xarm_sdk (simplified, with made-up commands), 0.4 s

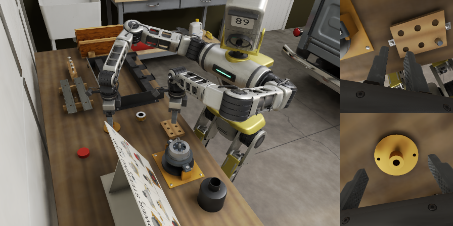R 488 -273 56, 0 0 -100, -56 -83 0, 89. L 306 -62 113, 0 0 -100, -73 -68 0, 24. Base. Camera 913 547 828, -54 -57 -63, -76 65 6
right.set_servo_cartesian([487.9, -273.1, 56.2, -179.9, 0.0, -34.3])
right.set_gripper_position(688)
left.set_servo_cartesian([306.2, -62.3, 112.7, -179.8, 0.2, -47.0])
left.set_gripper_position(188)
base.move(0.0, 0.0, 0.0)

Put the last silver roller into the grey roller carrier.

right.set_servo_cartesian([488.0, -272.8, 55.6, -179.9, 0.0, -34.3])
left.set_servo_cartesian([248.5, -129.7, 54.5, -180.1, 0.1, -47.0])
base.move(-0.1, 0.0, 0.0)
